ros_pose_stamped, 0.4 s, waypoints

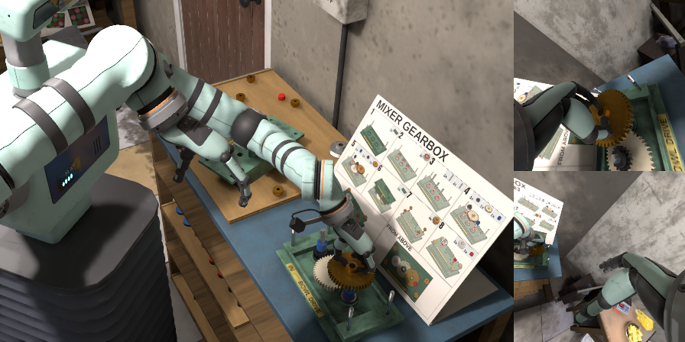R 432 -136 1312, 0 0 -100, 100 0 0, 81, tips 13 -10 103, 18 89 104, 3 90 105. L 605 102 951, -1 0 -100, -98 18 1, 9, tips 15 -24 91, 15 -53 93, 5 -38 53. Base. Camera 711 -659 1848, -28 70 -65, 93 37 0
right_pose: {position: {x: 0.4323, y: -0.1362, z: 1.3120}, orientation: {x: -0.707, y: -0.707, z: 0.001, w: 0.000}}
right_gripper: {position: 0.0806}
right_thumb: {thumb_x: 0.0126, thumb_y: -0.0103, thumb_z: 0.1033}
right_index: {index_x: 0.0178, index_y: 0.0890, index_z: 0.1043}
right_middle: {middle_x: 0.0034, middle_y: 0.0896, middle_z: 0.1053}
left_pose: {position: {x: 0.6046, y: 0.1015, z: 0.9514}, orientation: {x: 0.642, y: -0.767, z: -0.003, w: 0.001}}
left_gripper: {position: 0.0091}
left_thumb: {thumb_x: 0.0151, thumb_y: -0.0238, thumb_z: 0.0911}
left_index: {index_x: 0.0151, index_y: -0.0533, index_z: 0.0925}
left_middle: {middle_x: 0.0053, middle_y: -0.0377, middle_z: 0.0525}
base: {forward: 0.0000, left: 0.0000, turn_left: 0.000}

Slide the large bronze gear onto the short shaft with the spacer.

right_pose: {position: {x: 0.4323, y: -0.1370, z: 1.3118}, orientation: {x: -0.707, y: -0.707, z: 0.002, w: 0.000}}
left_pose: {position: {x: 0.6079, y: 0.1051, z: 0.9416}, orientation: {x: 0.642, y: -0.767, z: -0.002, w: 0.000}}
left_gripper: {position: 0.0000}
left_thumb: {thumb_x: 0.0169, thumb_y: -0.0423, thumb_z: 0.0810}
left_index: {index_x: 0.0186, index_y: -0.0349, index_z: 0.0807}
left_middle: {middle_x: 0.0053, middle_y: -0.0372, middle_z: 0.0532}
